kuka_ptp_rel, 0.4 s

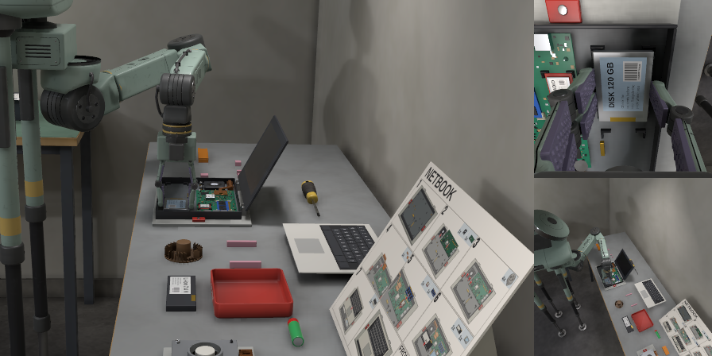R joints -46 104 80 145 -106 -84 -9, 466 -131 37, 0 0 -100, -100 1 0, 53. Torso joints 600. Base. Camera 486 -1881 592, 10 96 -28, 99 -9 4

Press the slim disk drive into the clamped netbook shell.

PTP_REL {A1 0.23, A2 -0.42, A3 1.21, A4 0.16, A5 1.19, A6 0.35, A7 -0.22}
GRIP(45.1)
